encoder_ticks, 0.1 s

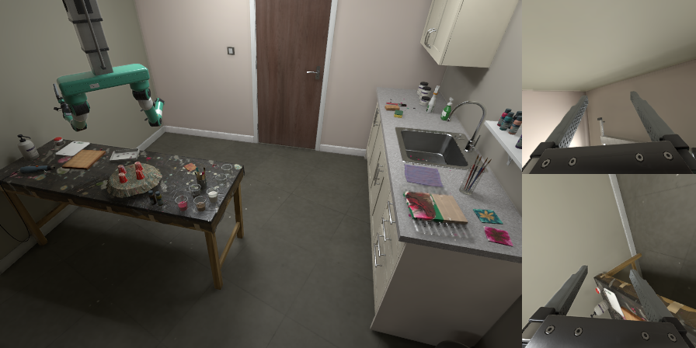R joints 33 19 95 -130 88 55, 460 -278 167, 66 48 -57, -66 1 -75, 80. L joints 8 42 54 -17 42 -34, 627 242 487, 68 -10 73, -54 60 59, 80. Torso joints 363. Base. Camera -2086 302 1225, 65 -48 -58, -60 -80 -1
2426,2261,3130,569,3051,2669,80,2140,2529,2666,1858,2531,1659,80,363,0,0,2048

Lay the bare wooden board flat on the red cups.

2325,2248,3127,530,3031,2791,80,2256,2531,2639,1554,2702,1840,80,363,0,0,2048
